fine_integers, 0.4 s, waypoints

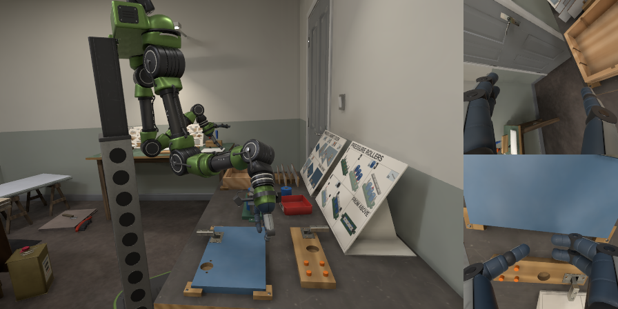R 209 -675 72, 2 3 -100, 37 93 4, 30, tips 0 -24 129, 12 23 130, -12 23 130. L 512 205 245, 86 1 -51, -49 -28 -83, 126, tips 0 75 145, 12 -74 147, -12 -74 147. Base. Camera -157 -1220 443, 44 88 -20, 89 -46 -5
20950,-67452,7230,5893,30756,530,2988,0,-2430,12930,1152,2273,13038,-1151,2264,13037,51215,20472,24521,-18434,13824,-10436,12610,0,7518,14543,1151,-7406,14655,-1152,-7406,14654,0,0,0

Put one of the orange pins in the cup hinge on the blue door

26994,-77453,5250,4006,31166,-3,3004,0,-2437,12924,1151,2249,13028,-1152,2253,13025,51235,20435,24515,-18433,13817,-10435,12610,0,7519,14542,1151,-7410,14652,-1152,-7410,14652,-4,8,5
